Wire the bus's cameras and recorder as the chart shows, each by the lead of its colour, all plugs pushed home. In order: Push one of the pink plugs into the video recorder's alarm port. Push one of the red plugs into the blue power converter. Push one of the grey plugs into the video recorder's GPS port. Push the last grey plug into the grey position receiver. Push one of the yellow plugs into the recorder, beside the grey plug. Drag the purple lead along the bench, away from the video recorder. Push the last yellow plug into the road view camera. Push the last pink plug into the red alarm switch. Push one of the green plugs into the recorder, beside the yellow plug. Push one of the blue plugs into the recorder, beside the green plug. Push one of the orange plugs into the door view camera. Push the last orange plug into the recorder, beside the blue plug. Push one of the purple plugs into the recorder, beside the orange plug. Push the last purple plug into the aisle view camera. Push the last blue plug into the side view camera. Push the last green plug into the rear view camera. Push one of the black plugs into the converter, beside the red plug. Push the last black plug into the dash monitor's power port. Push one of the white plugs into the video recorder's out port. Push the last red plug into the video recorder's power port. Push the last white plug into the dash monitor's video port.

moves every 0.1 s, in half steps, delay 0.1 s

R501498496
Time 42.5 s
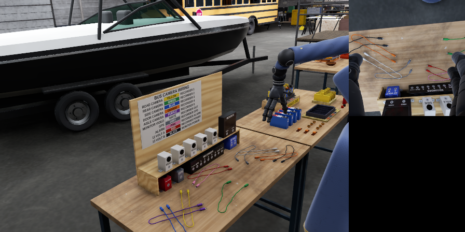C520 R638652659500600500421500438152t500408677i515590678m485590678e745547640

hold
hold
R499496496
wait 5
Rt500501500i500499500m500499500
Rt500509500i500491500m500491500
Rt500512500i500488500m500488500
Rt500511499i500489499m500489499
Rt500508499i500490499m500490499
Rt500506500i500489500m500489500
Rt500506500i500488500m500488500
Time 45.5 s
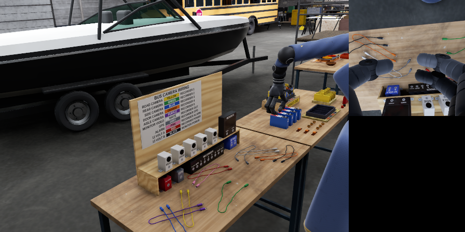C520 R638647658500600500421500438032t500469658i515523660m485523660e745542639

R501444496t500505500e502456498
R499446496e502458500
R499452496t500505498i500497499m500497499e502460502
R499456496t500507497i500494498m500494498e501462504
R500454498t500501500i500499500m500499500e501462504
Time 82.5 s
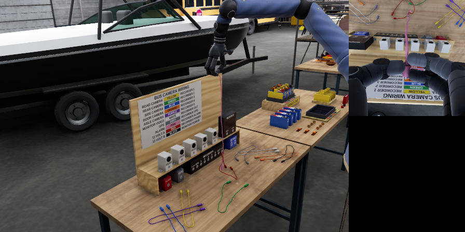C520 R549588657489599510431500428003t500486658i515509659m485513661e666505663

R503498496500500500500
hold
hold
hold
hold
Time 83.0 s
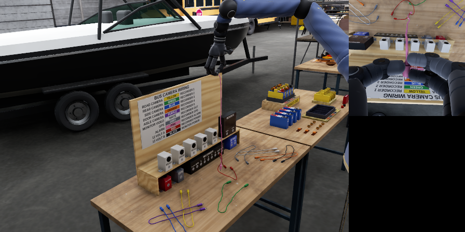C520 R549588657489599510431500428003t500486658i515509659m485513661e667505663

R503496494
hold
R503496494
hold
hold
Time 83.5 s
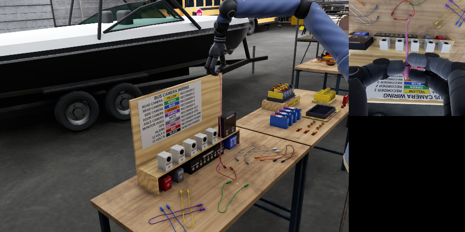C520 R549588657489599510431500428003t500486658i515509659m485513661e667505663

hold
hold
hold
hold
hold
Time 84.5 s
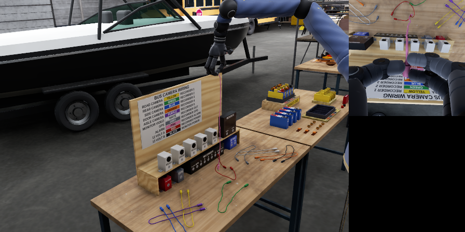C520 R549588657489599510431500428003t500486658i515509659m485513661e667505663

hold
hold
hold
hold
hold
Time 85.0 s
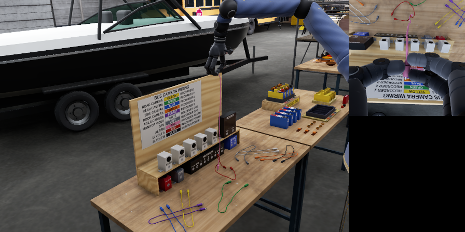C520 R549588657489599510431500428003t500486658i515509659m485513661e667505663

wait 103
R501490496
R501484496
R503474494e498488490
R503466494e500480484
R503456496e499474480
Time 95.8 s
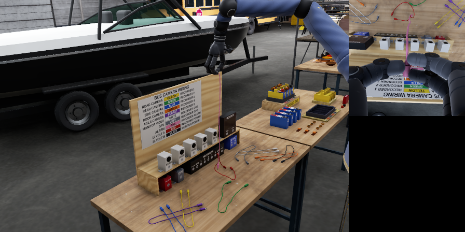C520 R549585657489599510431500428003t500486658i515509659m485513661e667502660

R503450496e497472477
R503448496e498468473
R503450494e498468473
R501448494e496470471
R501448496e496470471
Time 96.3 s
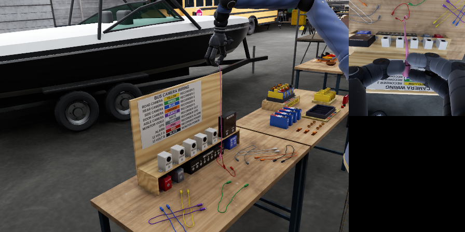C520 R549573657489599510431500428003t500486658i515509659m485513661e668493653

R503448496e496470471
R503450496e497470469
R503450494e495472469
R503450496e493472469
R503454494e492476473
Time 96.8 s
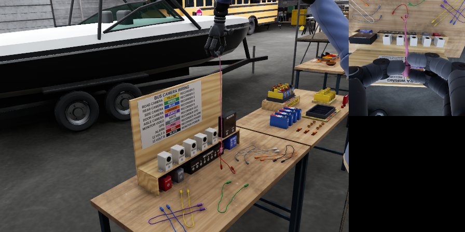C520 R549561657489599510431500428003t500486658i515509659m485513661e668484645

R501462496e493484479
R501472496e494492487
R501480496502500502500e497496493
R503490494
hold
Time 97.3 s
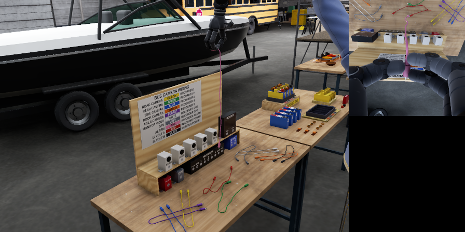C520 R549554657488599511431500428003t500486658i515509659m485513661e669481641

hold
hold
hold
hold
hold
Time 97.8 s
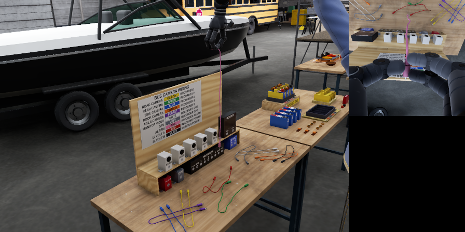C520 R549554657488599511431500428003t500486658i515509659m485513661e669481641

R503496496
hold
hold
hold
hold
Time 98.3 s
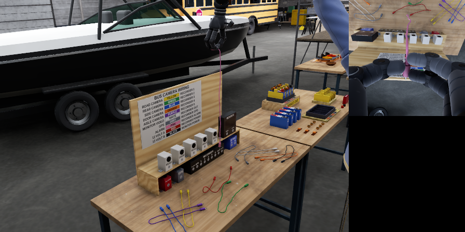C520 R549554657488599511431500428003t500486658i515509659m485513661e669481641

hold
hold
hold
hold
hold
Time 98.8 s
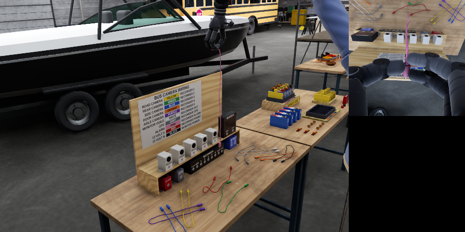C520 R549554657488599511431500428003t500486658i515509659m485513661e669481641

hold
hold
hold
hold
hold
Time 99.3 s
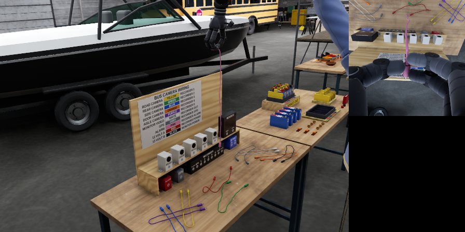C520 R549554657488599511431500428003t500486658i515509659m485513661e669481641

hold
hold
hold
hold
hold
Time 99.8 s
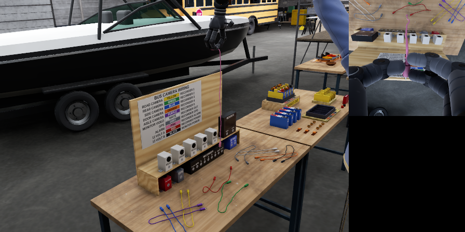C520 R549554657488599511431500428003t500486658i515509659m485513661e669481641

hold
hold
hold
hold
hold
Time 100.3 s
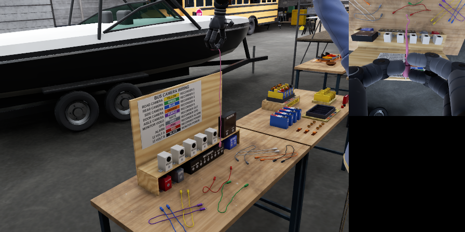C520 R549554657488599511431500428003t500486658i515509659m485513661e669481641

hold
hold
hold
hold
hold
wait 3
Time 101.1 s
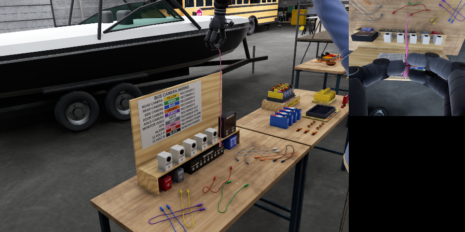C520 R549554657488599511431500428003t500486658i515509659m485513661e669481641

hold
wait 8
R501498490498500500500
R501500482498500498500
R498504473
R495506463
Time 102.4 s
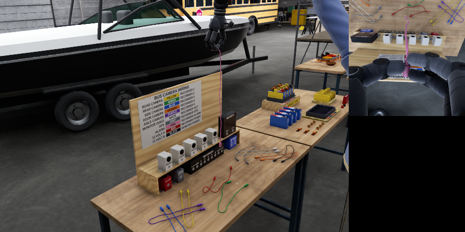C520 R548555654489599510431500428003t500486658i515509659m485513661e668481641

R495510455
R494514447e490502499
R493520440
R490522432
R487524421
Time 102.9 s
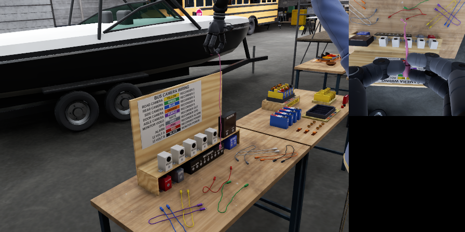C520 R546559641489599510431500428003t500486658i515509659m485513661e665481640

R486528415e475506494
R484530405e469504489
R483532396e463506488
R482538388e455508487
R481542384e450508484
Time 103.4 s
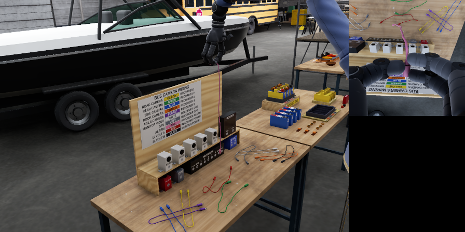C520 R541569617489599511431500428003t500486658i515509659m485513661e657481636

R480542378e444508480
R480542380e441510475
R481538386e441510473
R482536392e444510471
R484532403
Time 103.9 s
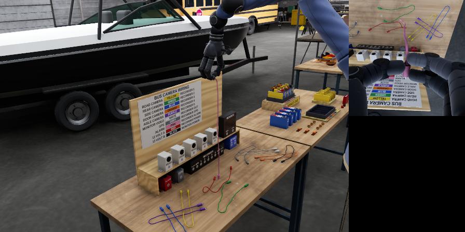C520 R535580587490599511431501428003t500486658i515509659m485513661e643481627

R487530411
R488526419
R488528429e455508473
R492540446
R495560463
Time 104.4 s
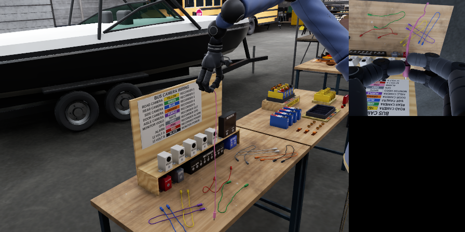C520 R532589568489599510431500428003t500486659i515509659m485513661e632483620

R499588490500500500500
R500608512e463554531
R502618529e468558540
R505614537e473558546
R507610548e478560551
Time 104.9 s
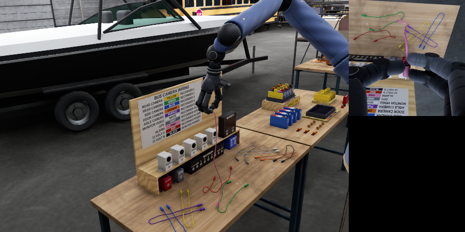C520 R531616572490599510431500428003t500486659i515509659m485513661e623495627

R508608556e482564552
R507606560e486566553
R505604561e488564551
R505604561e489566549
R505606563e489568547
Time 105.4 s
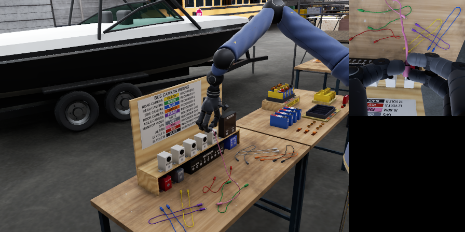C520 R532645588490599510431500428003t500486659i515509659m485513661e619511639

R505606563e489568545
R505604563e492568543
R504604565e492570541
R504602565e494570538
R504602565e495570536
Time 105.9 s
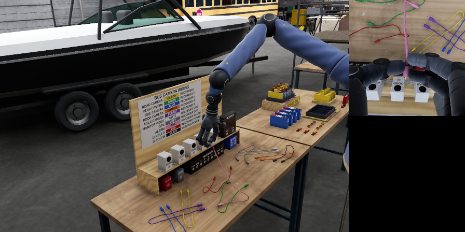C520 R533673606490599510431500428003t500486659i515509659m485513661e617528649

R504604565e495570534
R502602565e493574531
R500602567e494574529
R500600567e496574528
R500602567e494574523
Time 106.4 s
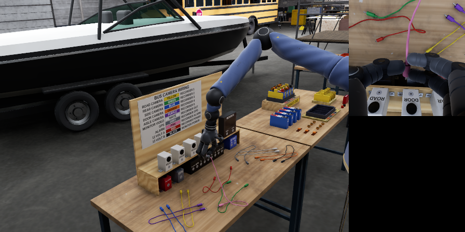C520 R533701624490599510431501428003t500486659i515509659m485513661e615545656

R500602567e493576519
R498600568e490576515
R494598568e490578513
R490596569
R488590567e507600523
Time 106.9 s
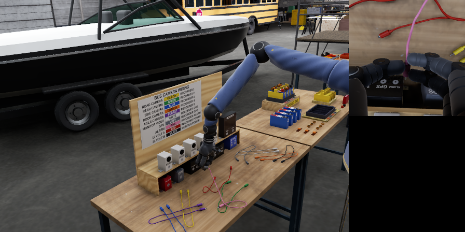C520 R532728642490599510431501428003t500486659i515509659m485513661e613564660

R483576562e522610532
R483550546e520598525
R485528530e516572517
R488506510
hold
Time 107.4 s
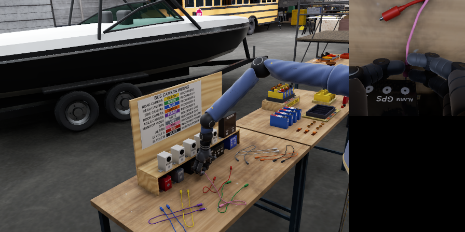C520 R528741654490599510431500428003t500486659i515509659m485513661e617583665

hold
hold
hold
hold
R500496500
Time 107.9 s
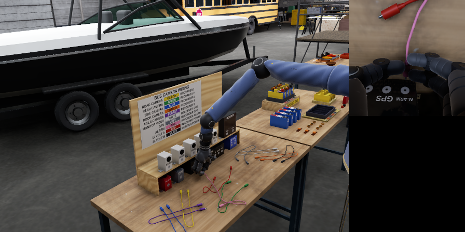C520 R528741653490599510431500428003t500486659i515509659m485513661e617583665

R500496500
R500496500
hold
hold
hold
R493492505e502520502
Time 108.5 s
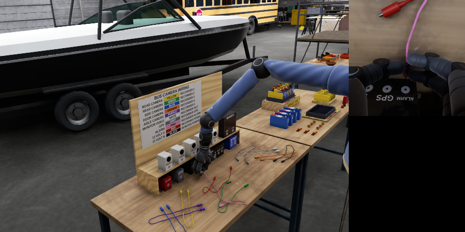C520 R527741654489599510431500428003t500486659i515509659m485513661e617583665

R484490512
R481492517
R480494515
R486500512
R491502509e511552508
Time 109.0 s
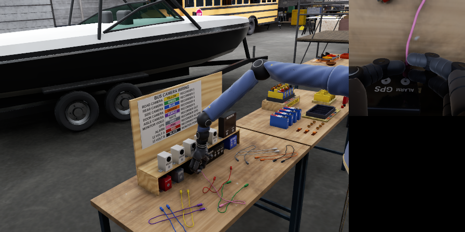C520 R523740658490599510431500428003t500486659i515509659m485513661e616585665

R495500507e511546508
R497498510e504526501
R493492503
R498498500
hold
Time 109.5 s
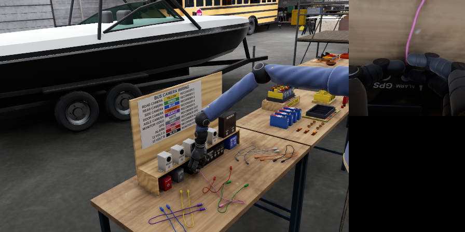C520 R521740659490599510431500428003t500486659i515509659m485513661e618590666

hold
hold
R498496502
R495496505
R491496509
R488496510
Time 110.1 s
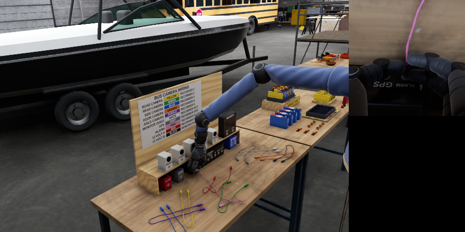C520 R521740660490599510431500428003t500486659i515509659m485513661e618591666

R486496512
R484496514
R486494512
R486492512
hold
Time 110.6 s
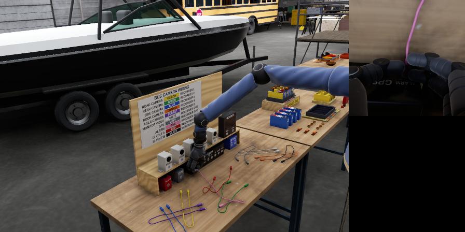C520 R520741661490599510431500427003t500486659i515509660m485513661e617592665

hold
R491494509t500513492i500492495m500487493
R495494503t500504496i500500497m500496496
R498494502t500495501i500509500m500505499
R500492500t500491502i500512501m500508500
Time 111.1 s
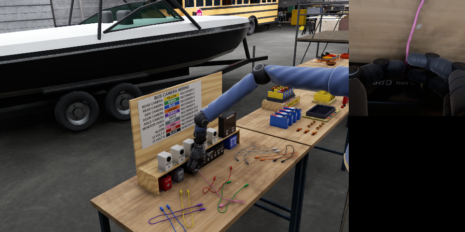C520 R520741661489599510431500427005t500485658i515512658m485514659e617592665

Rt500490502i500511502m500509501
R501488494t500495500i500505501m500509501
R509476483500502500500m500508501
R522464473500506500500m500507501e522500515
R548454463498524502500m500502501e542504531
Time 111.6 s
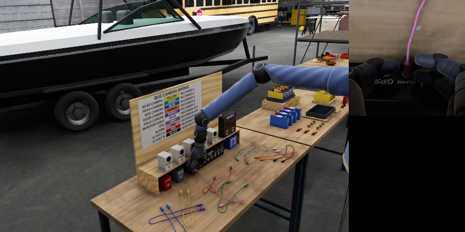C520 R523736658489599511428500430024t500477659i515521660m485525660e620590667

R569452458498544502500m500498500
R570458462497562504500m500497500
R564476467498574502500
R554490474498580502500e521520511
R548498479497580504500e511518506
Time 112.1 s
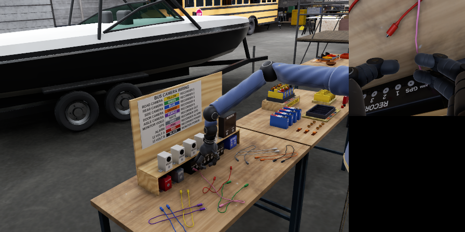C520 R539729650493599514401495484023t500477659i515521660m485522660e632591675

R543502482499574504500e511516506
R543506486500564502500
R532512487500546502500
R521514493500528500500
R511510494500514500500
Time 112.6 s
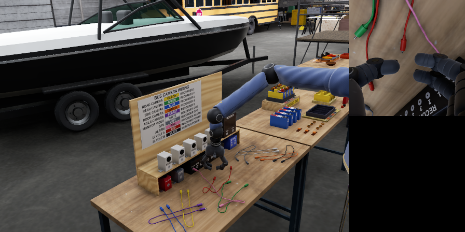C520 R547732648497599516404493526023t500477659i515521660m485522660e635595676

hold
hold
hold
R499508492
R496524483
R493538477
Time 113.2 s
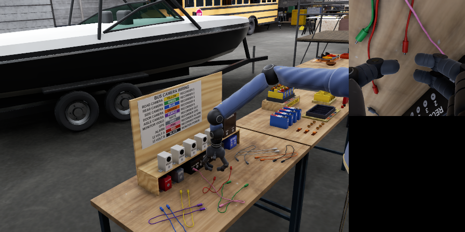C520 R547735646498599516404493528023t500477659i515521660m485522660e633597675

R493544479500502500500e474526482
R496542483
R498536490
R501526496
R503518496
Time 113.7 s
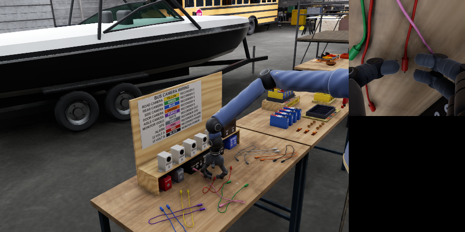C520 R545746643498599516404494529023t500477659i515521660m485522660e629603672

R502510498
R501504496
R501500496
hold
hold
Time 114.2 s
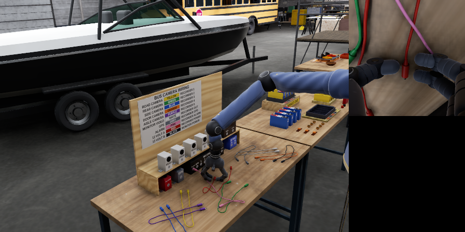C520 R545748643498599516404493529022t500477659i515521660m485522660e628604672

R502496498t500505500i500495500m500495500
R502492500
Ri500495500m500495500
R500496498t500503500i500495500m500495500
Rt500503500m500496500
Rt500504500
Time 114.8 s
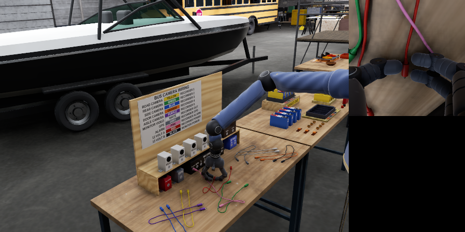C520 R545748643498599516404493529009t500483659i515514660m485515660e629604672

Rt500504497i500496498m500496498
Rt500505496i500495497m500495497
Rt500502497i500497498m500497498
Rt500504498i500496499m500495498
Ri500497500
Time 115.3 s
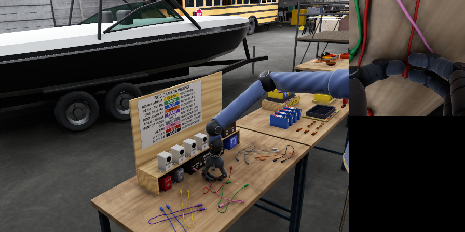C520 R545748643498599516404493529005t500485657i515511659m485513660e629604672

Rt500503499
Rt500505498i500497499m500495498
Rt500508496i500495497m500492497
Ri500494497
R502490498t500509495m500491496
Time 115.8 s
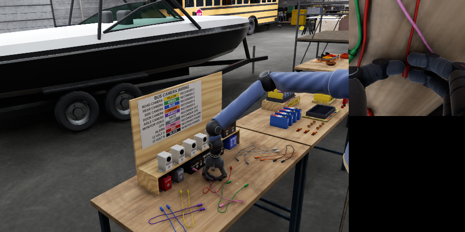C520 R545748643498599516404493529004t500485658i515510659m485513660e629604672

R502482498i500493497
R502468498t500510494m500490495
R503454496t500511494i500493496e501476504
R501448496
R500452498t500512493i500492495m500489494
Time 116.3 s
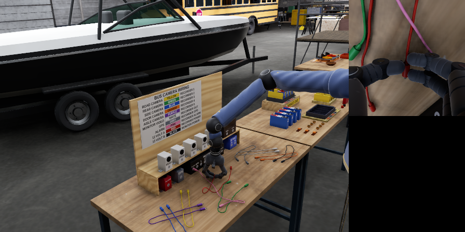C520 R546741643498599516404493528003t500485659i515509659m485513661e630599673

R502472498
R502488498
Rt500513492i500491495m500487494
hold
R502492498t500514491i500490494m500487493
